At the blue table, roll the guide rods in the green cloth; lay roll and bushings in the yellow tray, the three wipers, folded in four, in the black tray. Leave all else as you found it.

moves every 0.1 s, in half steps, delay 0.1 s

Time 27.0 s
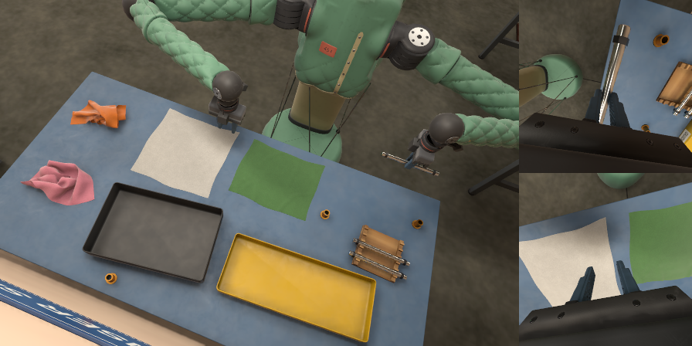C563 R493742412500600500594500466040e413699509 L650737383500600500465500407016e769711411

hold
hold
L486496504
L468500504
L438506501500502500500
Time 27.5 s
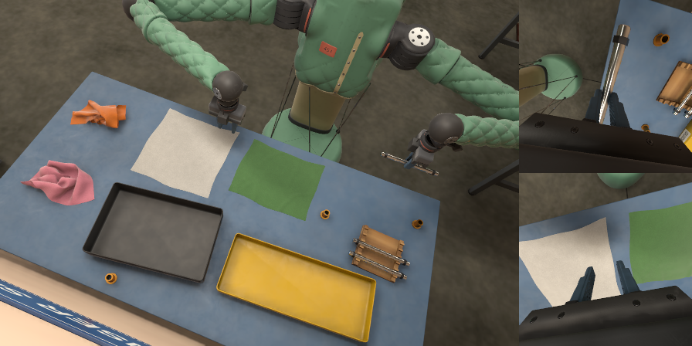C563 R493742412500600500594500466040e413699509 L648738383500600500465500406016e768712410

L414510501e417524413
L400510503e407524407
L398510505e399524411
L400510505e399524419
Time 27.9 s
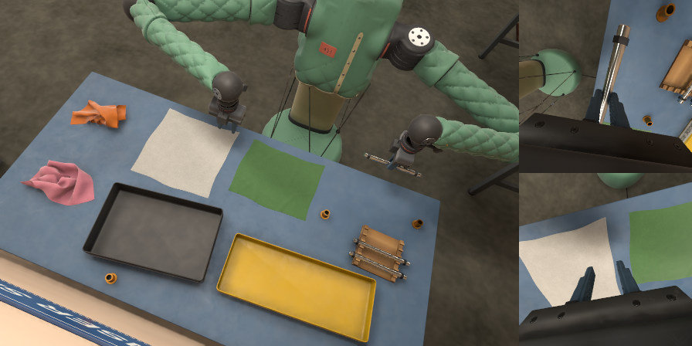C563 R493742412500600500594501466040e413699509 L632740382500600500464500407016e753716394

L402510505e401516427
L402510503e401496433
L402512503e401492439
Re500496492 L404510503e401504445
